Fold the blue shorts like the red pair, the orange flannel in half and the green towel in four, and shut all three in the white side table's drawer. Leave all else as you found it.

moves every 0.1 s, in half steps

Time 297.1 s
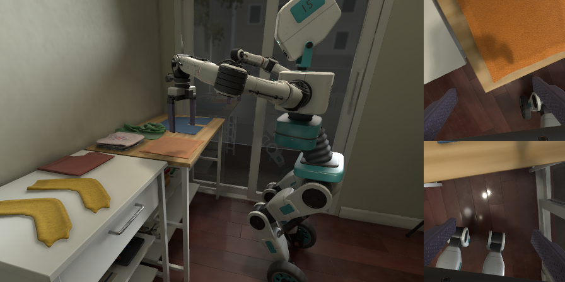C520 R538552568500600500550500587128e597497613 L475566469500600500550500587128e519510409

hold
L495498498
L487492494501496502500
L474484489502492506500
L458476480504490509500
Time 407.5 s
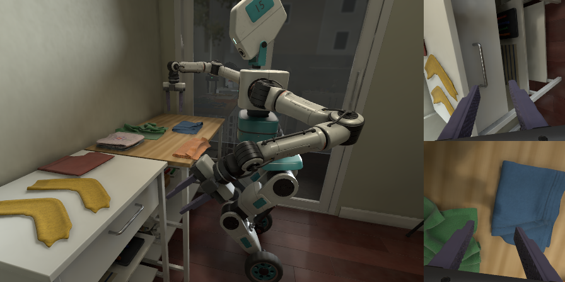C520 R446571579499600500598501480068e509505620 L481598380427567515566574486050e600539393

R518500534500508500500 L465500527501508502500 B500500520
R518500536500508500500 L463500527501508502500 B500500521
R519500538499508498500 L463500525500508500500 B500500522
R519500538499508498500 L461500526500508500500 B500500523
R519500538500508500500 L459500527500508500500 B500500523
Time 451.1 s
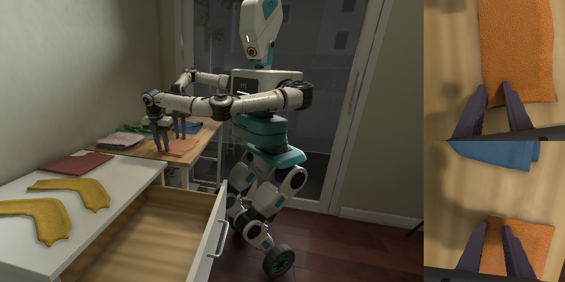C520 R463599527507600498597493476022e470517601 L449599481510597523597496477023e514537442

R502504499
R503504501500500500494 L502506499501500502493
R504504500
R504504500500500500494 L504508499500500500494
R504504500
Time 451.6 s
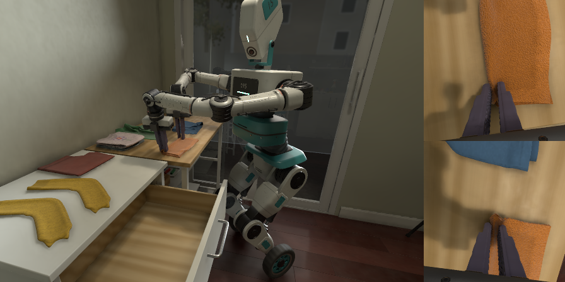C520 R464599527507600498597493477012e470517601 L450599481509597523597497477012e514538440

R504504500502500499496 L504508499500500500496
L506508498
R504506500 L506508498499500498495
R506504500 L506508498499498498495
hold
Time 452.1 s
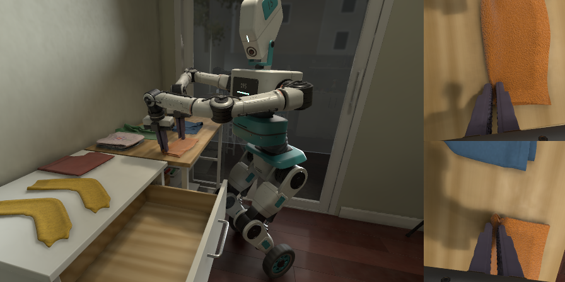C520 R464599526507600498597493476009e470517601 L451599481509597523597496477008e515538439

R504504500 L505508496500500500500
R504504500
hold
hold
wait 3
R504500500500500500500 L503502497
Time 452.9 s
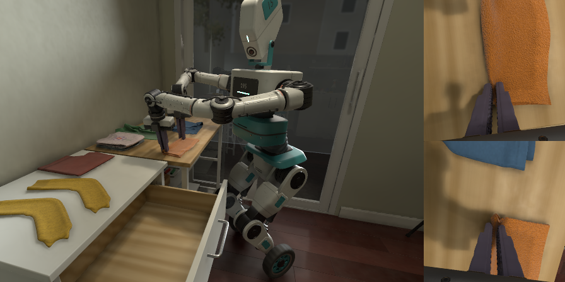C520 R465599526507600498597493476009e469517600 L451599481509597523597497477008e515539438

R506492500 L505496496500500500500
R508482499501500502500 L509486496501500502500
R510472498501500504500 L513474495500500504500
R514462499502500506500 L515462494500500504500
R516458498502500506500 L515458494502502506500
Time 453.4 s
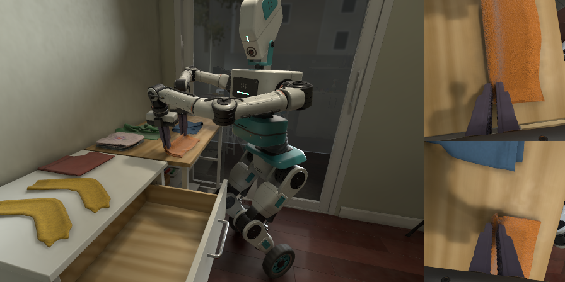C520 R468592526503600499597497476008e470514601 L454592480506597523597500477008e516538432

R514458497502500506500 L517456493502502506500
R515458494502500506500 L517458493500500504500
R515456494 L517458493500500504500
R515456494501500502500 L517458493500500504500
R517458493503500501500 L516456492498500505500
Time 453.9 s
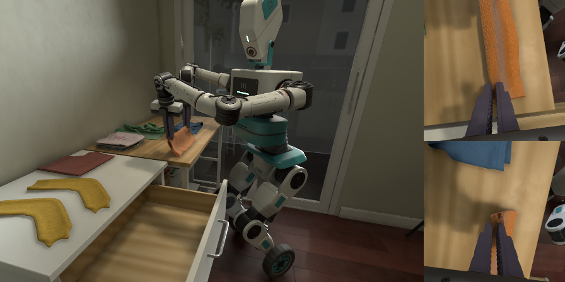C520 R472580524499600500597501476008e470509600 L459581478501597524597505477007e519536424

R517458493503500501500e501472491 L517456493498500505500
R517458493501500502500 L517458493500500504500
R517458493501500502500 L516460492500502504500
R515462494501500502500 L514462492500502504500
R510468494 L513468495500500504500e505478485
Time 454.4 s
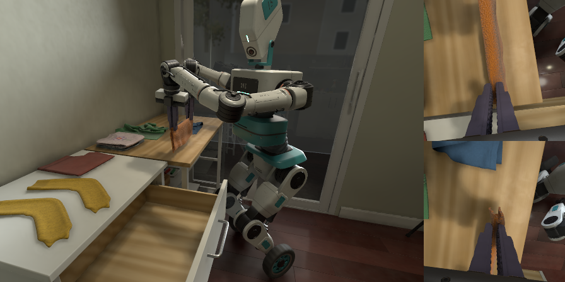C520 R476569522497600500597503476008e471503597 L463569477497597523597509476007e521532419

R509478496 L509478494e506482487
R506486498501500502500 L505486496498500501500e501492497
R502494499
hold
L500500500
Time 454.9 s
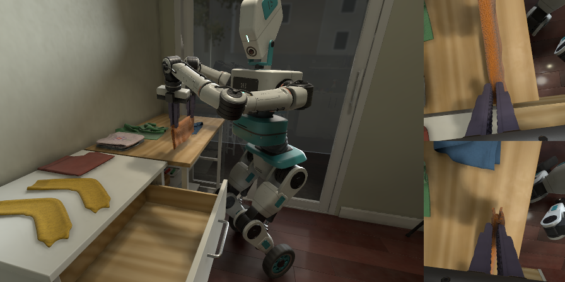C520 R477566522496600501597504476008e471501596 L464567476496597522597509476007e521529418

L500500500
hold
hold
hold
hold
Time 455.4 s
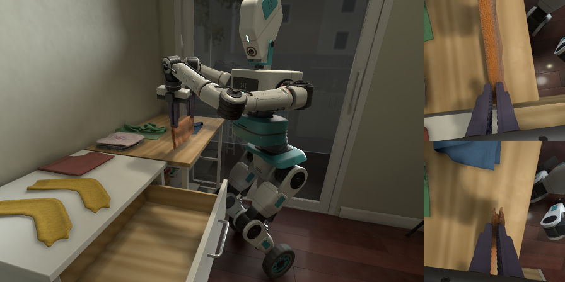C520 R477566522496600501597504476008e471501596 L464567476496597522597509476007e521529418

hold
hold
hold
hold
hold
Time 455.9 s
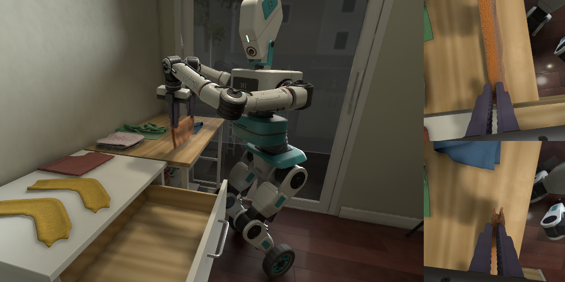C520 R477566522497600501597504476008e471501596 L464567476496597522597509476007e521529418

hold
L500500500 B500500501
B503500509
B510501523
B517501540
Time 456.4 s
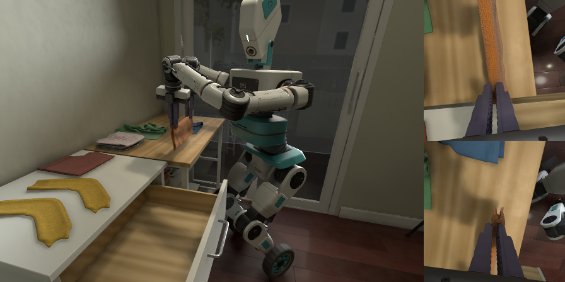C520 R474566516496600500598504481008e467501592 L464567470495597522598509481007e523529415

B523501553
R499500498 B527501562
L501500497 B528502566
B527502565
B525501558
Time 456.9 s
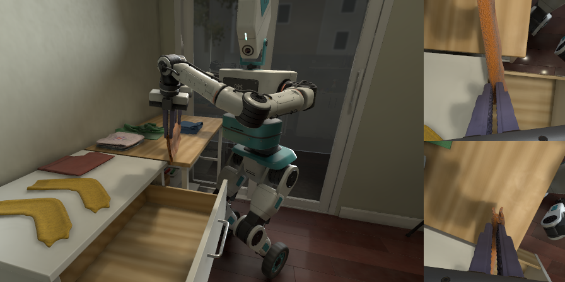C520 R464566484496600500600504504008e440501557 L465567437490597520599510504007e535529398

B520501547
B513500532
L501500502 B506500515
R500498504 L498498505
R500500504 L497500503
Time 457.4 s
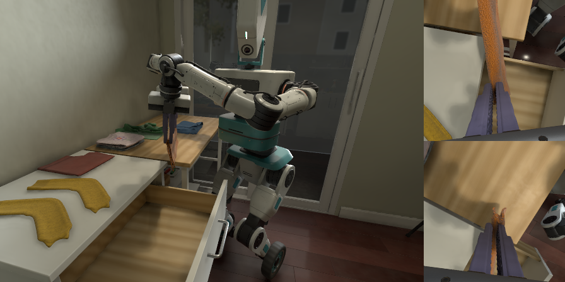C520 R463566473496600500599504512008e431501540 L467567427488597520599510512007e542530392

hold
hold
hold
L500500500500500500500
hold
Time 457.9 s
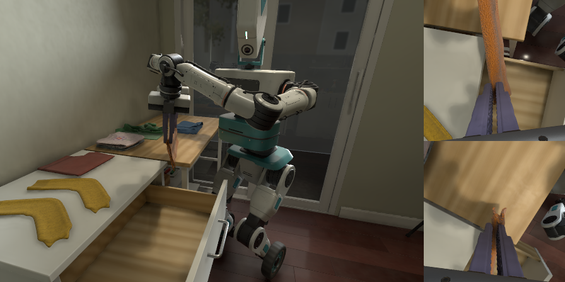C520 R463566474496600499599504512008e431501541 L467567427488597519599510511007e541529392

hold
hold
hold
hold
hold
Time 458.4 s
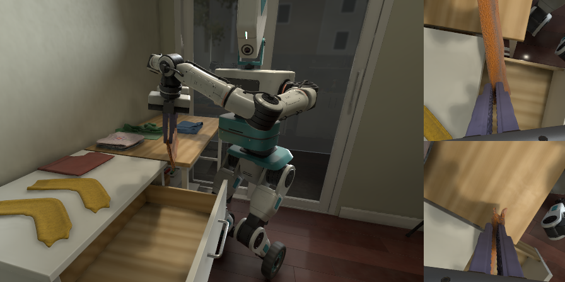C520 R463566474496600499599504512008e431501541 L467567427488597520599510511007e541530392

hold
hold
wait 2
R503500492 L500500494500500500500
R506500483501502502500 L500500483500502500500
R511500468501506502500 L500500468501504502500
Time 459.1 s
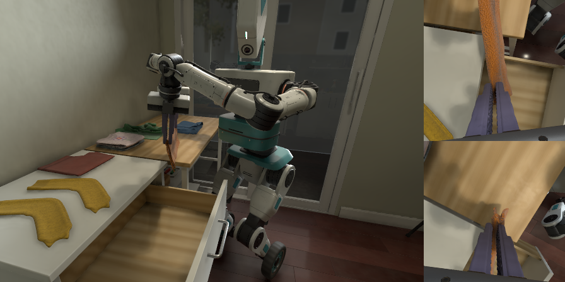C520 R464566471496600500599504511008e431500538 L467567424488597520599510510007e542529392

R516500453500508504500 L499500453499506503500
R523502437500510506500 L497502439499510503500
R525502428500512506500 L497502428500512504500
R525504426500514506500 L497502426500512506500
R523504428498514507500 L496502431500512504500
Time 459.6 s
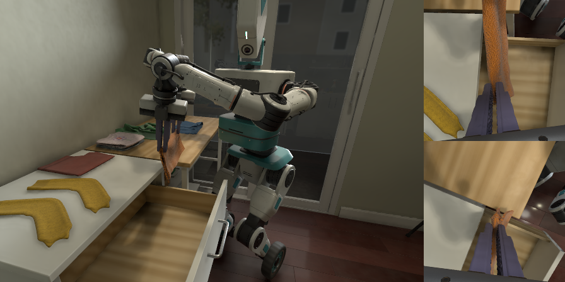C520 R470567453490599502600510500008e434496517 L466567406487597521599514500007e545529389

R521504434498514507500e532482427 L497504437500514504500
R519506439498514507500 L496506441500514504500
R517506444498512507500 L496506446498514505500
R513508452498512507500 L496506452498514505500
R510508460498514507500 L495508459500514504500
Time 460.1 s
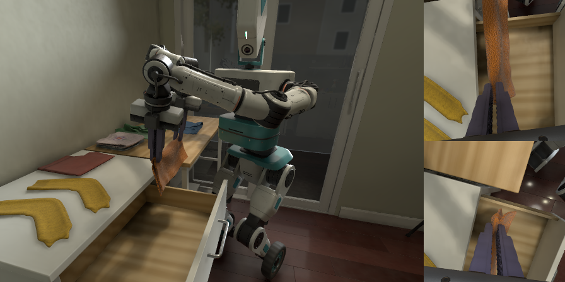C520 R474569438484599503598516487008e443493499 L465569392486596523598517487007e545527389

R508508465498514507500 L495508465500514504500
R502510473498514507500 L494510474498514507500
R499512481499512509500 L495512481499512509500
R497520488501506513500 L495520487501508513500
R497528493503502518500 L496528491502504516500
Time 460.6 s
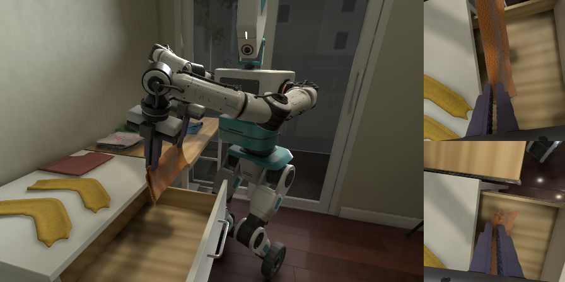C520 R474572432477597505595524478008e449493490 L463572386482595526595524478007e546528388

R496540495504500520500 L495540493504502520500
R494548496504500520500 L494548496504500522500
R492556497505500519500 L494556496504500522500
R495562498505500519500 L494560496504500522500e542550486
R495562498504500522500 L493564498504500520500
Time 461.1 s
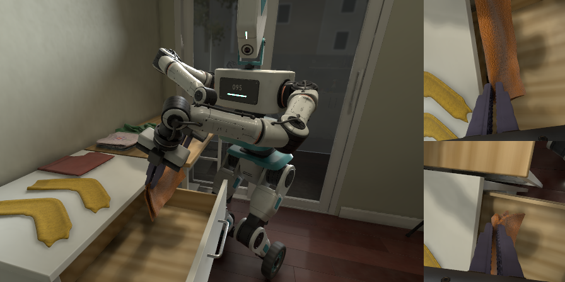C520 R472588431457590511587544480008e456498479 L462588385463588530587544479006e557542383

R493560498504500522500 L493562498504500520500
R491558499504500520500 L490558497504500520500
R487556499503500518500 L488556498504500520500
R482554503502500516500 L481554501505500517500
R476554505502500516500 L476554505505500517500
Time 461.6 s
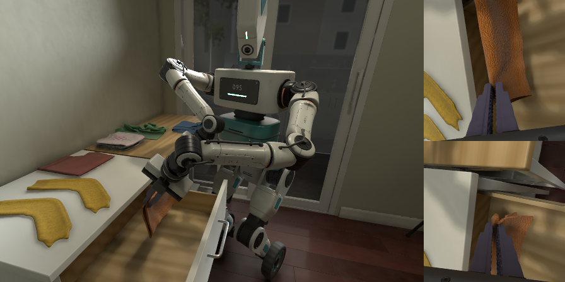C520 R469602431443581514579559481008e465508469 L459602385449580533579558481006e565555385

R472552507504498516500e507556484 L471554507503500518500
R471550507504498516500e496568491 L469552508502500516500
R465548509503500514500e492564497 L464546508501500514500
R463544510501500513500e494546500 L462542508501500513500
R459538510501500508500 L461540509502500510500
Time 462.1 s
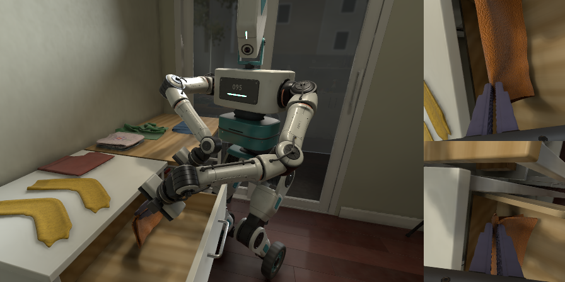C520 R460617433432571516570570484008e465523466 L449617388439570536570570483006e561564391

R454534509502500506500 L456534509
R459526510e474532517 L458526508500498504500
R467520509499500503500e472528517 L464518508e459492521
R476512505 L475512503
R486506503 L484504502499500503500
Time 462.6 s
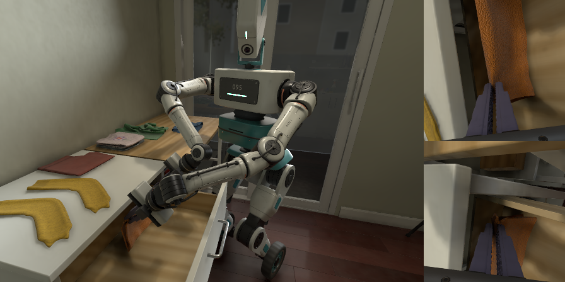C520 R450622435430570516568572484008e460529470 L440622390437568536568571484006e549562398

R494504502
hold
hold
hold
hold
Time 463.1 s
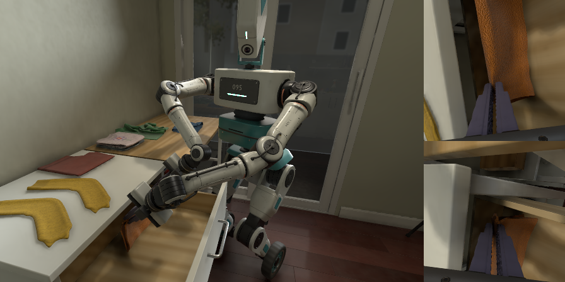C520 R450623435430570516568572484008e459529470 L439623390436568536568572484006e548562398

hold
L500500500
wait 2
R500500500501500502500 L498500501501500502500
R498500501502500506500 L497500499502500506500
R496498501502500510500 L496498500502500510500
R494498502503500512500 L494498500503500512500
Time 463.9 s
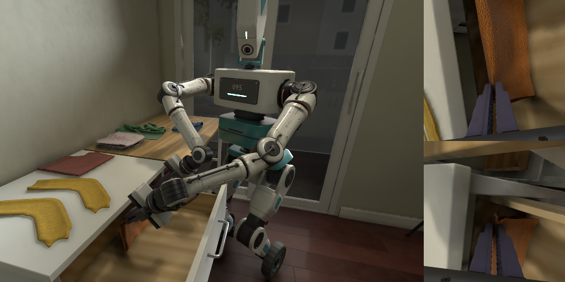C520 R450623435428567517565574485008e461530469 L439623390434566537565574485006e549563399

R491498504504500516500 L490498502504500516500
R490498502504500520500 L488498503504500520500
R488496503504500522500e522528491 L488498503505500524500
R491496504506500521500e519540495 L488498503504500522500
R491498504505500517500e517532495 L488498503505498517500
